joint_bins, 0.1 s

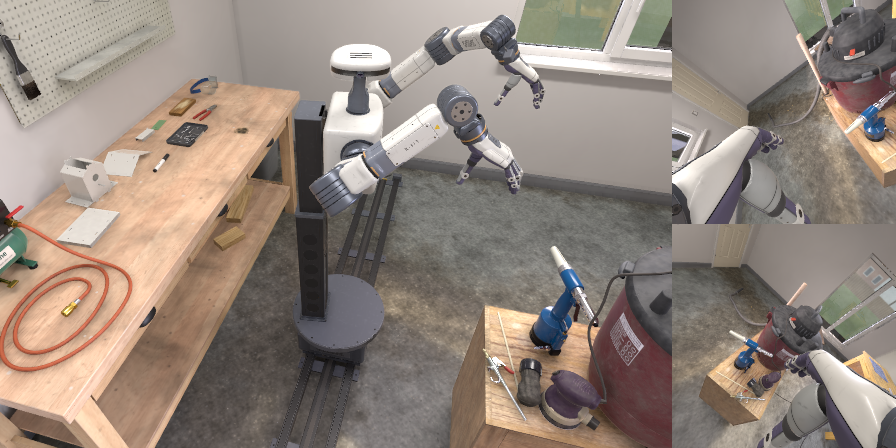R joints 22 116 20 93 115 -91 12, 379 -468 518, 1 1 -100, 100 -1 1, 96, tips 15 -12 123, 21 106 124, 4 106 125, -13 107 122, -28 104 102. L joints 132 4 -84 66 92 -98 62, 533 -56 526, 0 0 -100, -100 0 0, 96, tips 15 12 123, 21 -106 124, 4 -106 125, -13 -107 122, -28 -104 102. Torso joints 736. Base. Camera 108 -1333 1116, -7 75 -66, 99 10 1

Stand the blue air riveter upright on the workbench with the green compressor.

131 119 123 129 121 132 129 255 128 128 128 128 128 128 128 128 128 128 128 128 128 128 128 128 128 128 128 128 128 128 255 128 128 128 128 128 128 128 128 128 128 128 128 128 128 128 128 128 128 128
